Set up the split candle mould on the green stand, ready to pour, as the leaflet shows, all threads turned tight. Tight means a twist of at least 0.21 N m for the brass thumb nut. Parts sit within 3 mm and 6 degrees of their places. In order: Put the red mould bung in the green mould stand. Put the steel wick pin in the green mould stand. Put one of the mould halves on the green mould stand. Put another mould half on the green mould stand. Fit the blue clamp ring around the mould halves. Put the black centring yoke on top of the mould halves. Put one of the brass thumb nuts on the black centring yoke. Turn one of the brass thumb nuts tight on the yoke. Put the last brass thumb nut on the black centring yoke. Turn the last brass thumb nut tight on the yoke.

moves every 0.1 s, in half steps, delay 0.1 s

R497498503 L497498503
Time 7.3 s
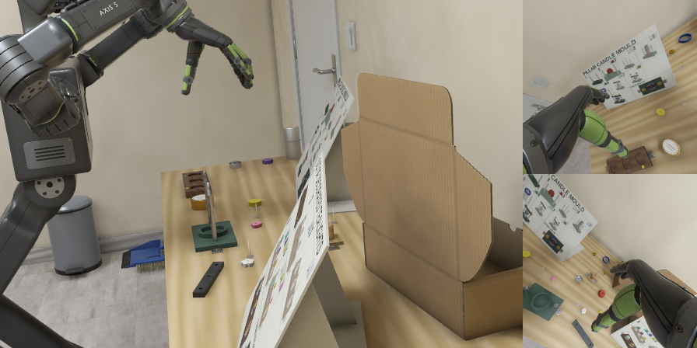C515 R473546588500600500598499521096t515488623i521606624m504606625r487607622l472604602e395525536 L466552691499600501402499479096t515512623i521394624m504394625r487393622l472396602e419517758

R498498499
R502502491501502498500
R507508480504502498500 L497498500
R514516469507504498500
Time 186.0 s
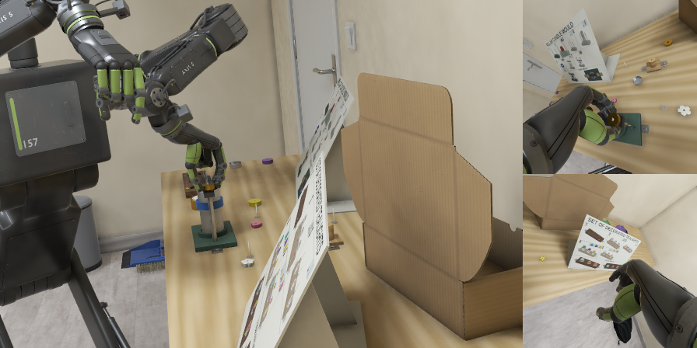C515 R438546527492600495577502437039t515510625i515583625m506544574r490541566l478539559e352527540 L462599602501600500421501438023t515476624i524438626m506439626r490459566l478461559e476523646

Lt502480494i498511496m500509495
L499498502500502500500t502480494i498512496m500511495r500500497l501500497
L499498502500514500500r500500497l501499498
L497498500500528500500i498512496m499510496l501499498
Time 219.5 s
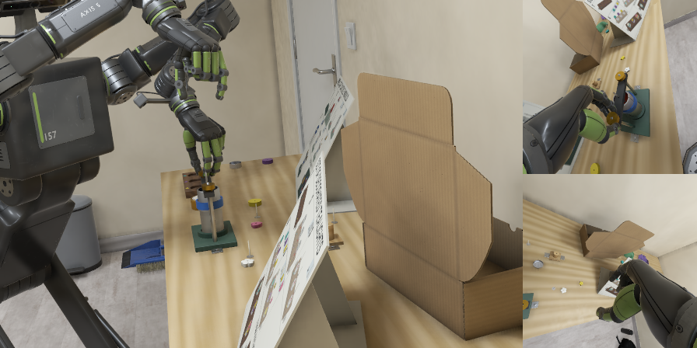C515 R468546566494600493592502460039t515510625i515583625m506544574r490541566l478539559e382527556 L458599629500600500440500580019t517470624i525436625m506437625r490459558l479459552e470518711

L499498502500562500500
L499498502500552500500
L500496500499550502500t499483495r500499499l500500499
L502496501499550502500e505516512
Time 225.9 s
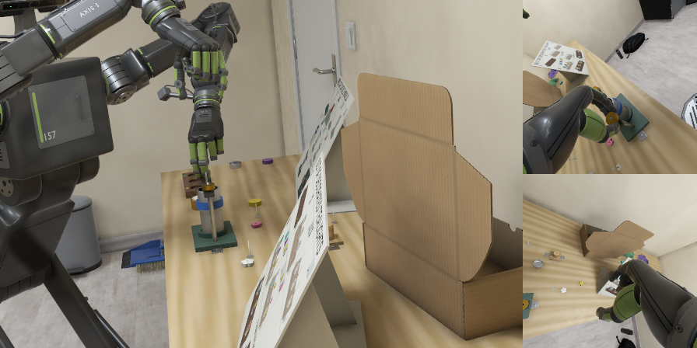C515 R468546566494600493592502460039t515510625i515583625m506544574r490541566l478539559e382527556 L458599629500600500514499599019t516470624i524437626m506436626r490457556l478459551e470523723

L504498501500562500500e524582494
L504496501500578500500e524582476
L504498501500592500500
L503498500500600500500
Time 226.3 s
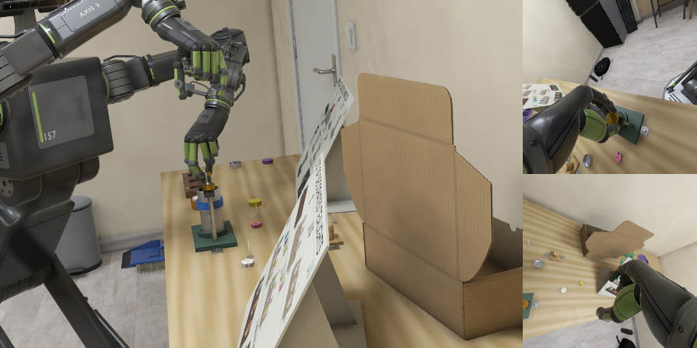C515 R468546566494600493592502460039t515510625i515583625m506544574r490541566l478539559e382527556 L458599629501600500563499578019t516470624i524437626m506436626r490457556l478459551e475540721

L503498500502606501500t497482494i498511496
L502498501503608500500e508516400
L500498500501608498500t498488497i499507498m500508497
L501498498501608498500t501497499i500501500m500502499e494502398
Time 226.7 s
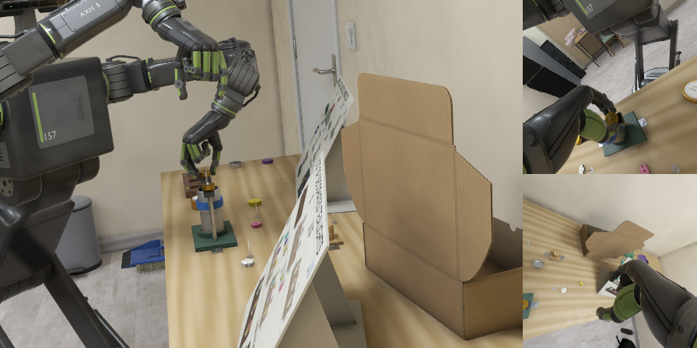C515 R468546566494600493592502460039t515510625i515583625m506544574r490541566l478539559e382527556 L458599629501600500600499509019t514470624i523438625m506436626r490457556l478459551e478546704

L500498500502582501500t502501500i500498500m500499500
L498498499502500501500t502503500i500496500m500497500e498494493
L499498502501426498500t500506500i500493500m500493500r500500501l500500501
L499496504500396500500t499508500i500491500m500491499r500502504l500501503
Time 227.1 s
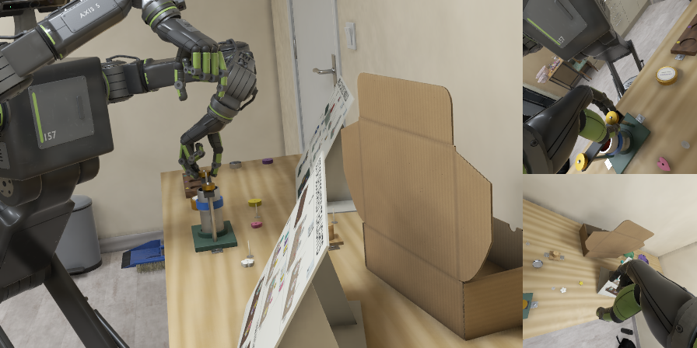C515 R468547566494600493592502460039t515510625i515583625m506544574r490541566l478539559e382527555 L458600628500600500598500482025t517473624i524433626m506433626r490457556l478459551e477546692

L499494504499390502500t499505500m500495499r500501503l501503504e500494596
L499496502499392502500i500498500r500502506l501502505
L498496499499394502500m501501500
L496498499499402502500r500500504e485478569
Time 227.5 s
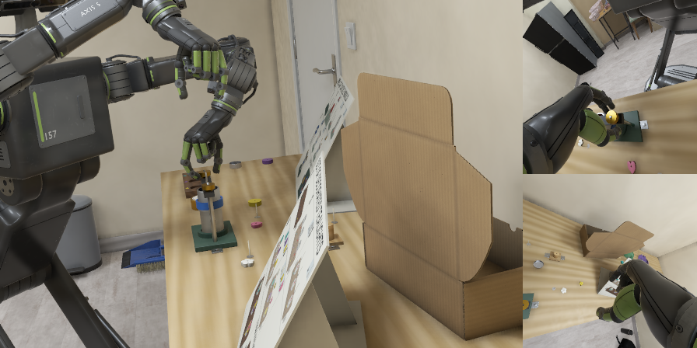C515 R468546567494600493592502460039t515510625i515583625m506544574r490541566l478539559e382527555 L458599629501600501581499559037t516479624i524427626m506427625r490459561l479461556e478544712

L496496499499410502500i500501500r500500502l500500502e482458554
L497496500499418502500r500500502
L497496500500428500500r500500502l500500502
L494498500500434500500
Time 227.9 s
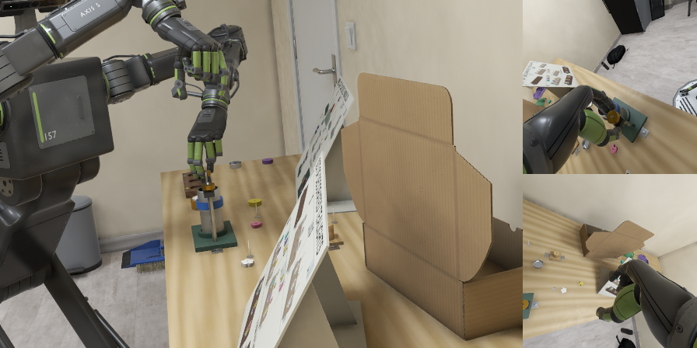C515 R468546566494600493592502460039t515510625i515583625m506544574r490541566l478539559e382527556 L458599629500600501527499596036t515479624i524428626m507427625r490460565l479461558e474537725

L496498499500434500500e497488503
L496498499500430500500
L497498500500428500500
L498496499499424502500
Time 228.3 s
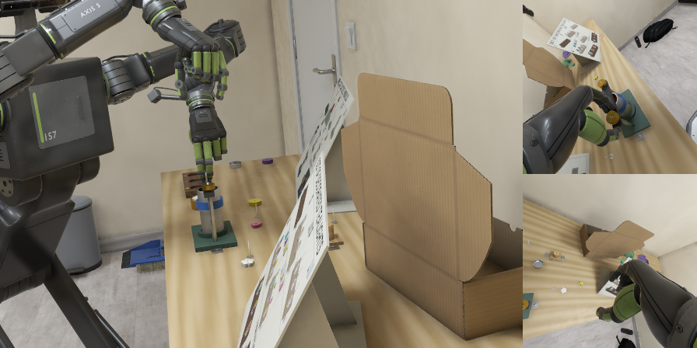C515 R468546566494600493592502460039t515510625i515583625m506544574r490541566l478539559e382527556 L458599629500600501477499597036t515479624i524428626m507427625r490459566l478461559e473534725

L497498497499414502500
L497498497500406500500
L497498497500398500500e506480388
L497498497502394501500
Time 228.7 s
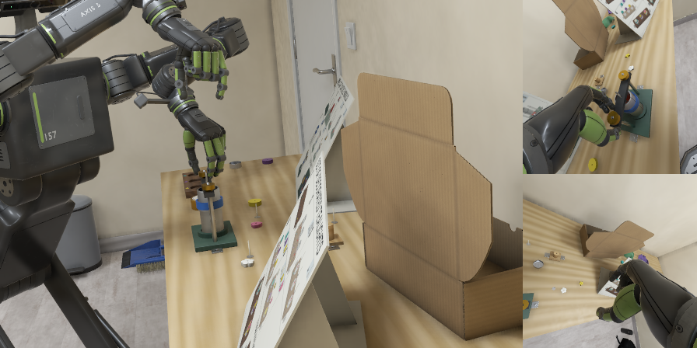C515 R468546566494600493592502460039t515510625i515583625m506544574r490541566l478539559e382527556 L458599629499600499421499562036t515479624i524428626m507427625r490459566l478461559e475532713

L498498499503392500500e489484379
L497500500503392500500e482484388
L496500502503392500500e468466400
L496500502503390503500t500495500i500506500m500505500e458452412
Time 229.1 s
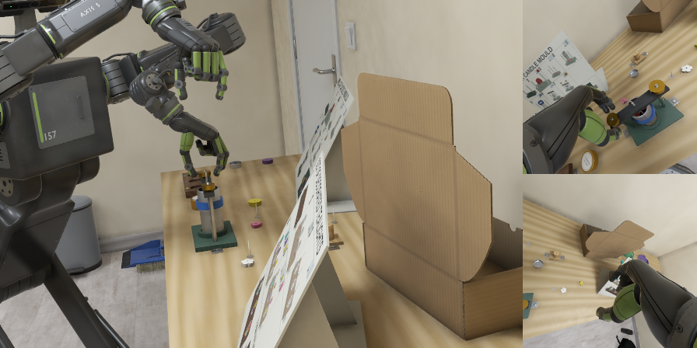C515 R468546566494600493592502460039t515510625i515583625m506544574r490541566l478539559e382527556 L458599629500600499401499485036t515479624i524428626m507427625r490459566l478461559e474528689

L496498502502390501500e454452428
L497496500502402501500i500506500m500505500e458458445
L497496500502442501500t499496500i500506500m500505500
L499496502500482500500t499496500i500506500m500505500
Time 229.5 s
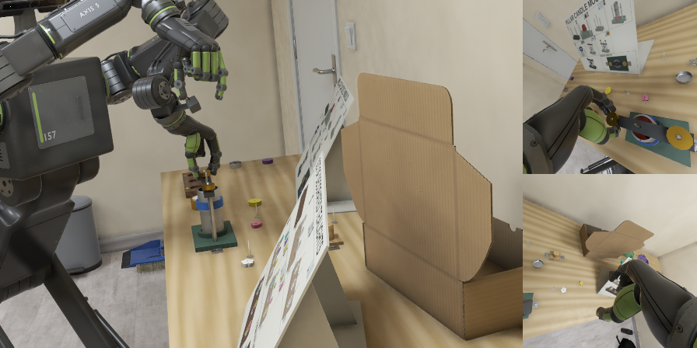C515 R468546566494600493592502460039t515510625i515583625m506544574r490541566l478539559e382527556 L458599629500600500438500422026t516474624i524434626m507433625r490459566l478461559e464518673

L500498503500498500500t500496500i500501500m500505500
L499498502t500499499i499503499m500501499
L497500500500510500500t501490497i499506498m500503498r500500499l501500499
L497500500500550500500t502485495i499509497m499505497r500500497l501500497e500488516
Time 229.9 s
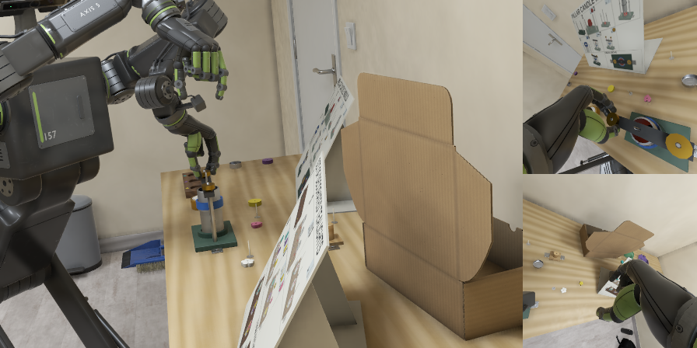C515 R468546566494600493592502460039t515510625i515583625m506544574r490541566l478539559e382527555 L458599629500600500440500420022t515473624i524436626m507436625r490459566l478461559e464518672

L499498502500590500500t501486497
L499498502500606500500t501487497m500506498r500500497l501500497
L499496502500608500500t500485496i498509498m500506498r499500497l501499498e517486566
L499498502498606499500t501483495i498510497m500507498l500500498
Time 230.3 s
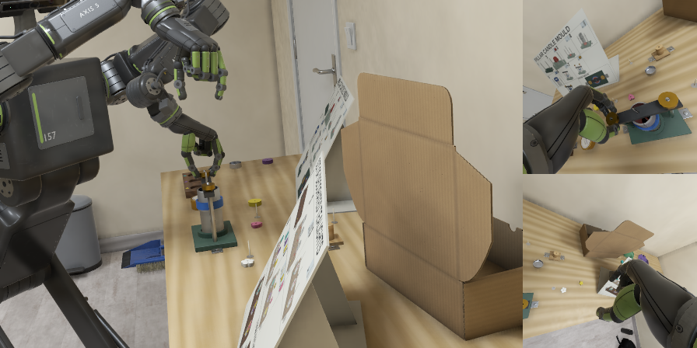C515 R468546566494600493592502460039t515510625i515583625m506544574r490541566l478539559e382527556 L458599629499600500403499474019t516471624i524437625m506436625r491459562l479461556e465515679

L499498502498608499500t501482494m500508497r500500497l500500498e522502596
L500496503500608500500l500500498
L500496503500604500500r500499497l500499498e516522615
L499498502498600499500t500482494
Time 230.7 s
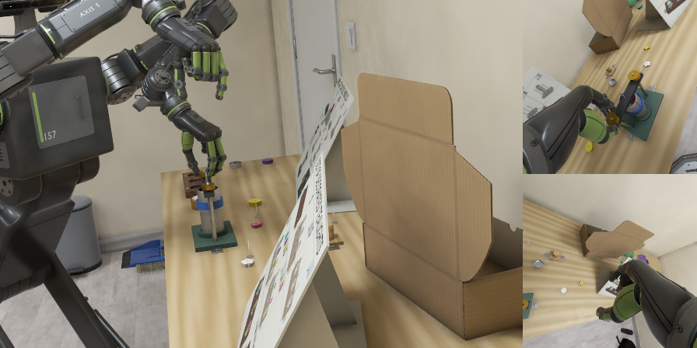C515 R468546566494600493592502460039t515510625i515583625m506544574r490541566l478539559e382527555 L458599629499600501416499554019t516471624i524438626m506437625r490460559l479461553e469515700

L499498502498596499500e499520589
L500496503498580499500i498511496r500499498l500499499e488498559
L499496502500562500500
L500498500500552500500
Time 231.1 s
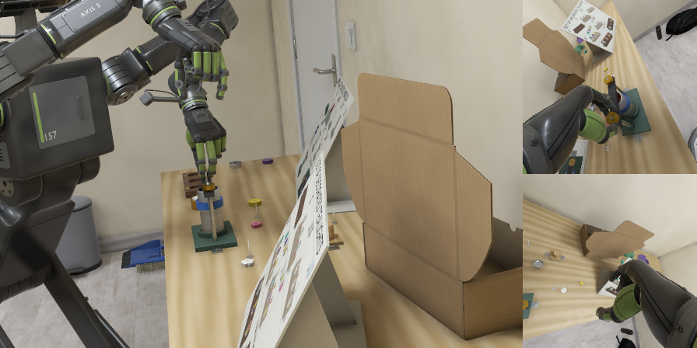C515 R468546566494600493592502460039t515510625i515583625m506544574r490541566l478539559e382527556 L458599629500600501467499594019t516470624i525437626m506436625r490458557l478459552e469518718

L500498500499548502500
L502496501500548500500e507520514
L500496500500550500500e520552517
L500496500500550500500e525570517
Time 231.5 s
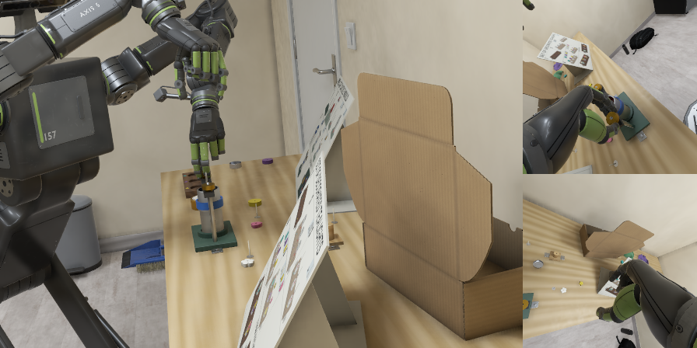C515 R468546566494600493592502460039t515510625i515583625m506544574r490541566l478539559e382527556 L458600629500600501504499600019t516470624i525437625m506436625r490458556l478459551e469519721

L502496501500552500500e523574510
L500496500500560500500e524580497
L500496500500576500500t499483495r499499500l500499500e524582479
L502498501500590500500
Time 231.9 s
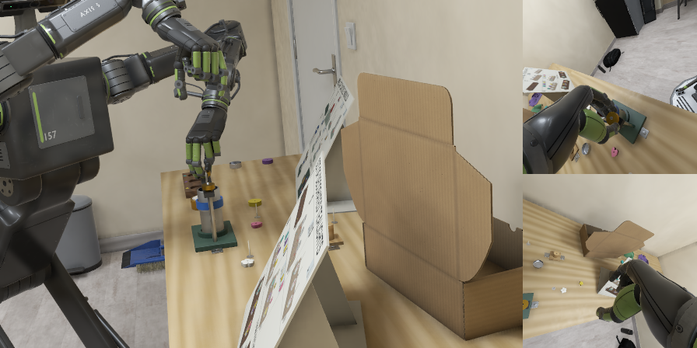C515 R468546566494600493592502460039t515510625i515583625m506544574r490541566l478539559e382527556 L458599629500600501546499589019t516470624i525437625m506436625r490458556l478459551e474534723

L500498500501602498500
L500498500501606498500
L500498500502608501500
L499498502503608500500t499489497i498509498m500507498e501506399
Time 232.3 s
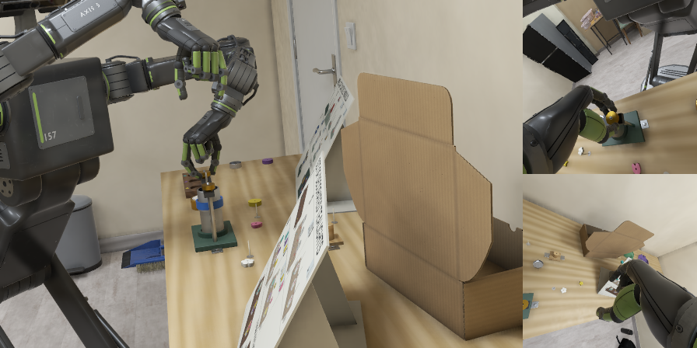C515 R468546566494600493592502460039t515510625i515583625m506544574r490541566l478539559e382527556 L458599629501600499595500531018t516470624i525437625m506436625r489457556l478458551e478544710

L499498502501610498500t500497499i499502499m500502499
L499498502501588498500t501501500i500498500m500499500
L499498502503510500500t501503500i500496500m500497500e498496487
L499498502503430500500t500505500i500494500m500495500
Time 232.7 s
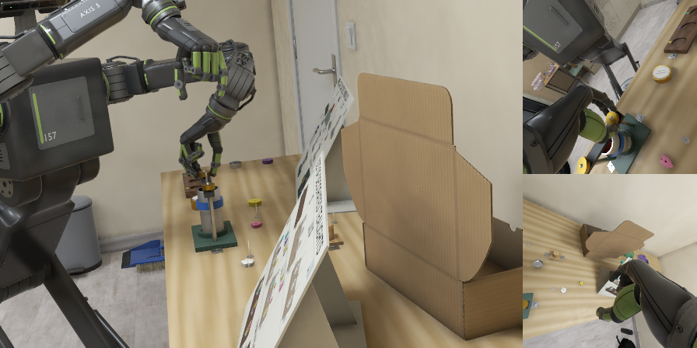C515 R468546566494600493592502460039t515510625i515583625m506544574r490541566l478539559e382527556 L458599629500600499594500466022t516471624i525435626m506434625r489457556l478458551e477546691

L499498504501398498500t499508500i499492500m500493500r500502504l500500503
L499498504500392500500t499506501i499494500m500495500r500501503l501502505e500494596
L499496502499390502500t499503500i499498500m500498500r501502507l501503504
L497496500499392502500l501502504
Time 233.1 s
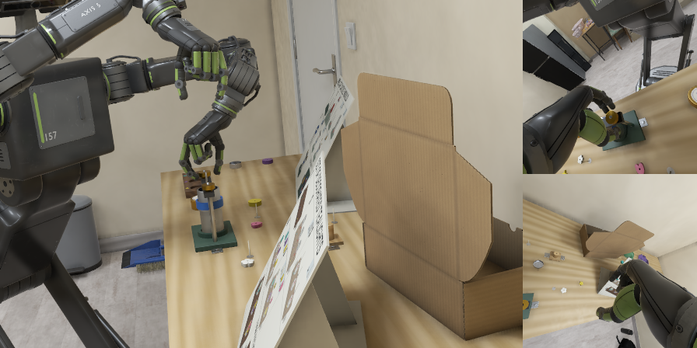C515 R468546567494600493592502460039t515510625i515583625m506544574r490541566l478539559e382527556 L459600629501600500592499540037t515479624i524427626m506428625r490459560l478459555e478545706

L496496499499402502500r500501505l501501504e485474572
L496498499499410502500r500500502l500500502
L496498499500418500500r500500502l500500502e484456536
L496498502500428500500
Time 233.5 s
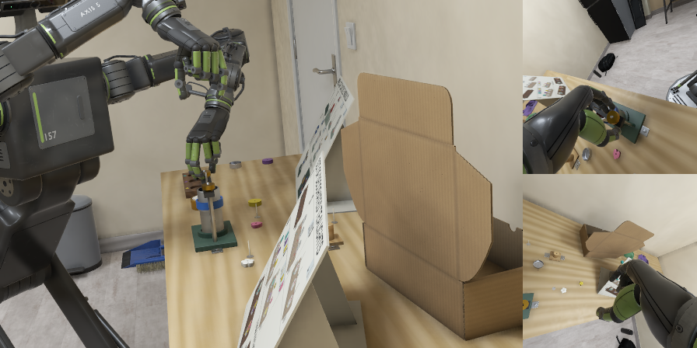C515 R468546566494600493592502460039t515510625i515583625m506544574r490541566l478539559e382527556 L458600629500600501542499591036t515479624i524427626m506428625r490460565l479461559e475540723

L494496500500434500500
L494498500499436502500e497494503
L496498499500432500500e507520495
L498498499500428500500
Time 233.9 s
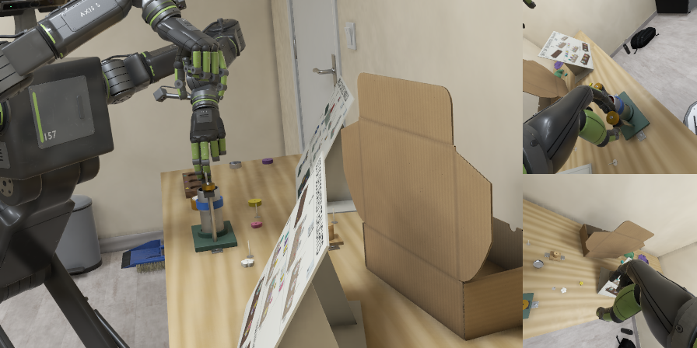C515 R468546566494600493592502460039t515510625i515583625m506544574r490541566l478539559e382527556 L458600629500600501492499600036t515479624i524427626m506428625r490460566l479461560e473533726

L498498499500422500500
L498496499500416500500
L497498497500408500500
L497498497500400500500e507482392
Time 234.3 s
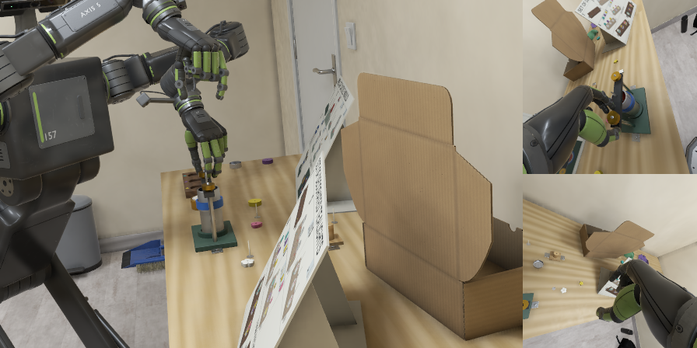C515 R468546566494600493592502460039t515510625i515583625m506544574r490541566l478539559e382527556 L458599629499600500436499577036t515479624i524427626m506428625r490460566l479461560e475535718

L498498499500394500500
L498498499501390498500e492486379
L497500500503390500500e480478384
L494500500503392503500e464450396
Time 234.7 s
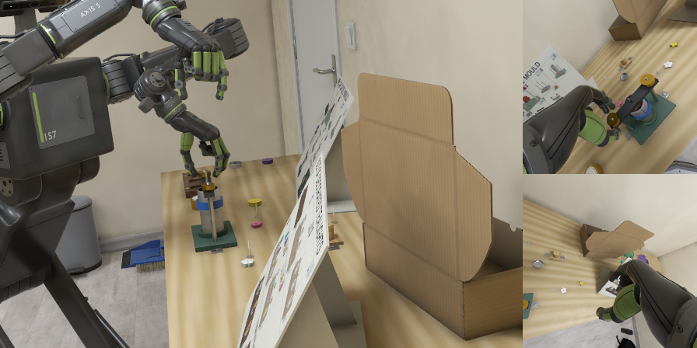C515 R468547566494600493592502460039t515510625i515583625m506544574r490541566l478539559e382527556 L458600629499600499400500507036t515479624i524427626m506428625r490460566l479461560e475532695

L496498502503392503500t500496501i500506500m500505500e453438411
L497496503503392500500e451444425
L499496502503398500500t500496500i500506500m500505500e458460442
L497496500502438501500t500494500i500506500m500505500
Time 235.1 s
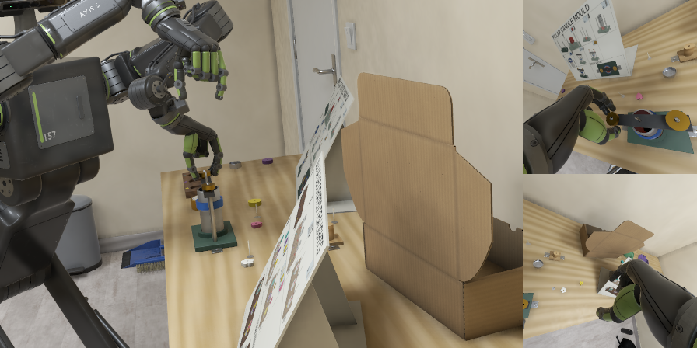C515 R468546566494600493592502460039t515510625i515583625m506544574r490541566l478539559e382527556 L458599629500600500426500432028t515475625i524433626m506432625r490460566l479461560e467521676

L497498500500478500500t500494500i500506500m500505500
Lt500495500i500506500m500505500
Lt500496499i499503499m500502499
L499500502499510502500t501488496i498506498m500504498r500500498l500500498
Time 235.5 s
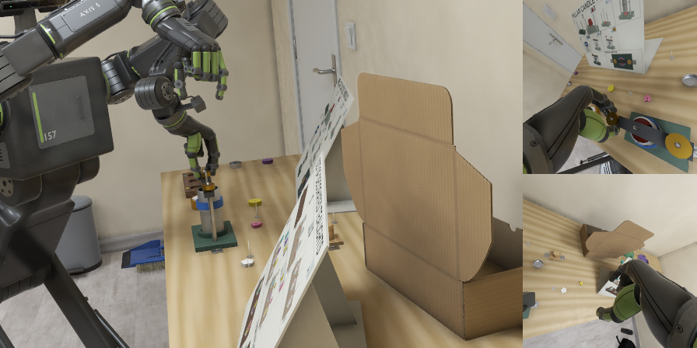C515 R468546566494600493592502460039t515510625i515583625m506544574r490541566l478539559e382527556 L458599629500600500441500419021t515473625i524437626m506436626r490460566l479461560e464518672

L499500502499546502500t502480493i498509496m500507496r500500497l501500497e500486516
L499498502500586500500t502479493i498510496m500508496
L497498503501606498500i499511497m500509497r500500497l501499497
L499498504498608499500r500500497
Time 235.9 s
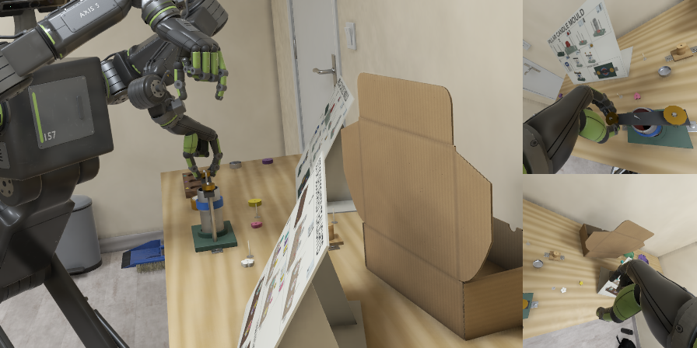C515 R468546566494600493592502460039t515510625i515583625m506544574r490541566l478539559e382527555 L458600629499600500411499453019t516471624i524437625m506436625r490460563l479461557e464516676

L500496503498606499500t501480494r500500497l500500498e519492581
L500498503500606500500r500500497l500500498
L499498502500608500500e520512608
L500498503498606499500r500499497l500499498
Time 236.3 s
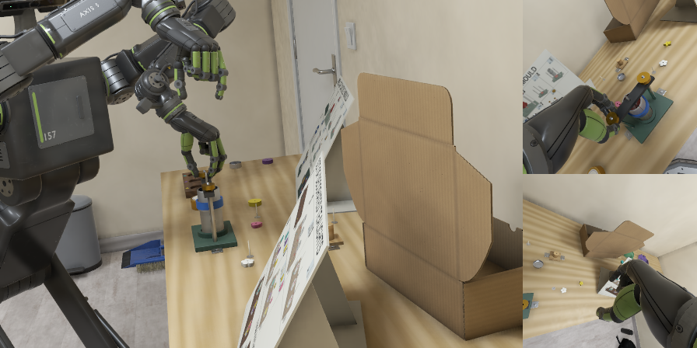C515 R468546566494600493592502460039t515510625i515583625m506544574r490541566l478539559e382527556 L458600629499600501406499533019t516471624i525438626m506437625r491460560l479460554e468515693

L500498503498602499500e508526609
L500498503498596499500
L500498503500580500500t500480493r499499499l500499499e491502561
L500498503500562500500
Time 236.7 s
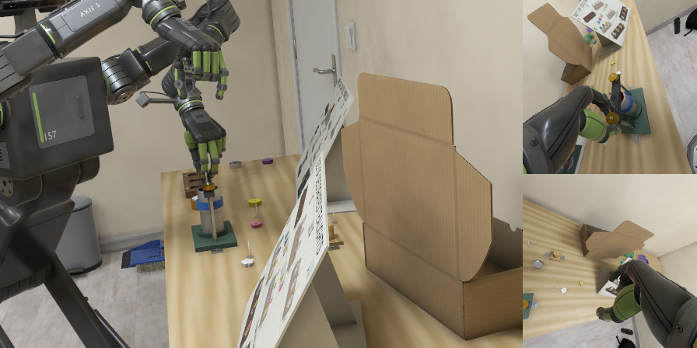C515 R468546566494600493592502460039t515510625i515583625m506544574r490541566l478539559e382527556 L458600629500600501454499589019t516470624i525437626m506436625r491459557l479459552e470519715

L499498502500554500500e490486515
L500498503499550502500t500481494i497511496m499510496r500499499l500499499
L502498501499550502500e507518514
L502498501500550500500e520554517
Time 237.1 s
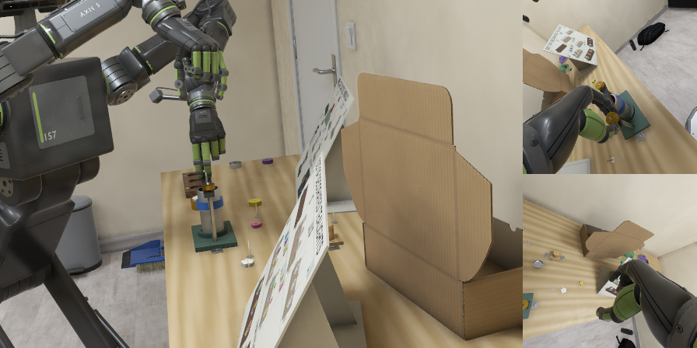C515 R468546566494600493592502460039t515510625i515583625m506544574r490541566l478539559e382527556 L458600629500600500494500600019t515470624i524437626m506436626r490458556l478458551e468517720

L503498500500550500500e525572517
L503498500500552500500e525578508
L502498501500560500500e523576499
L502498501502574501500e524584479
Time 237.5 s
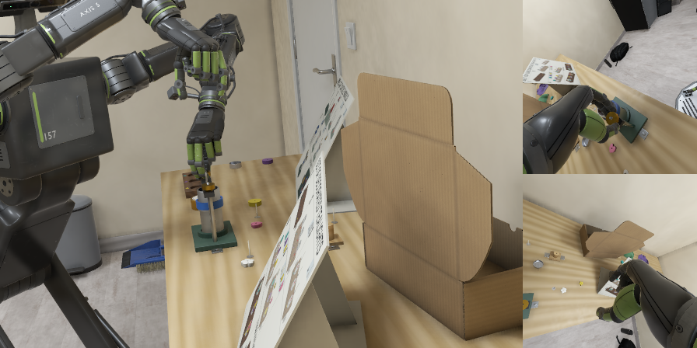C515 R468546566494600493592502460039t515510625i515583625m506544574r490541566l478539559e382527556 L458600629501600500534499594019t516470624i524437626m506436625r490458556l478458551e472530723

L503498500502588501500
L502498501502600501500
L502498501502606501500
L500498500502608501500e508516403
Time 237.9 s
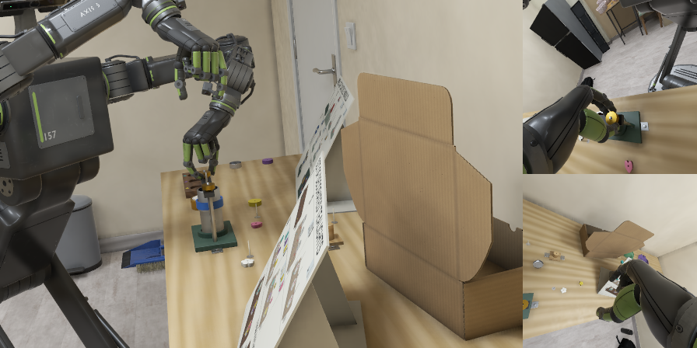C515 R468546566494600493592502460039t515510625i515583625m506544574r490541566l478539559e382527556 L458600629501600500587499550019t516470624i523437626m505436625r490458556l478458551e477544714

L500498500500610500500t499487496i499509497m500507497r500499500
L500498500501608498500t500496499i500502499m500502499r500499500e494498398
L499498502503586500500t500501500i500499500m500499500r500501500
L499498502503508500500t500503500i500497500m500497500r500501500
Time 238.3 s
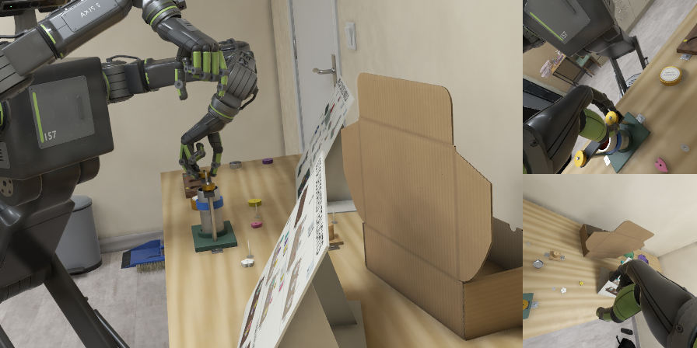C515 R468546566494600493592502460039t515510625i515583625m506544574r490541566l478539559e382527556 L458600629500600499596499472021t517471624i524435626m505435625r490457556l478458551e478546694

L499498502501430498500t499505500i499494500m500495500e506502553
L499498504500398500500t498508500i499491500m500491500r500501502l500500503
L499496504499392502500t499506500i500494500m501494500r500501506l500501504e500494596
L499496502499390502500t499503500i501498500m501498500r500501505l501503506
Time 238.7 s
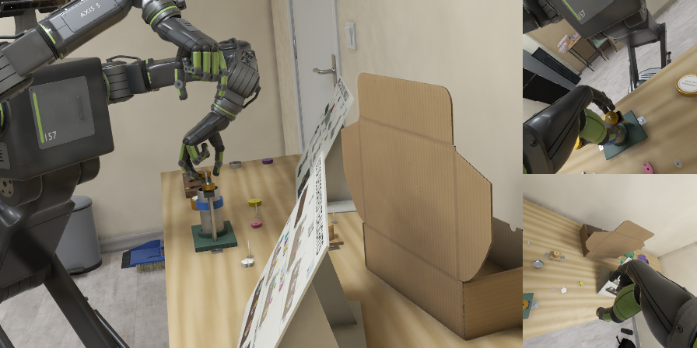C515 R468546566494600493592502460039t515510625i515583625m506544574r490541566l478539559e382527556 L458600629501600500598499520035t516477624i523428626m505428626r490459557l478458552e478546701

L496496499499392502500l500502503e488484586
L496496499499400502500r500500502l500500502
L497494497499408502500r500500502l500500502e484464555
L501496498499418502500r500500502
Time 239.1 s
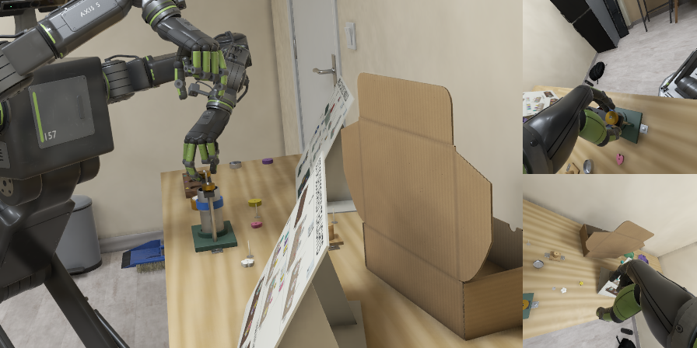C515 R468546566494600493592502460039t515510625i515583625m506544574r490541566l478539559e382527556 L458600629500600501556499583039t515479624i524427626m507424626r490459562l478460557e476542720

L504496498497426500500m498506498r500500502e484458524
L508498497498430499500m497508498r500500502l501500501
L513498498498430499500m496510497r500500502e495488506
L517498499500426497500m495511497l500501501e504516501
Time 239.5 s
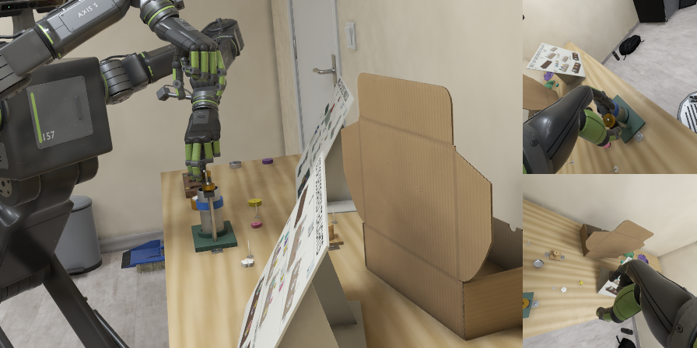C515 R467546566494600493592502460039t515510625i515583625m506544574r490541566l478539559e382527556 L455600629499600501507499600040t515479624i524427626m511422627r490460565l479460559e473534725

L524498500500422497500m494512497l500501501e508518485
L528496501501416496500m492513496
L534496503501406496500m491514496
L540498506501396493500m490515495
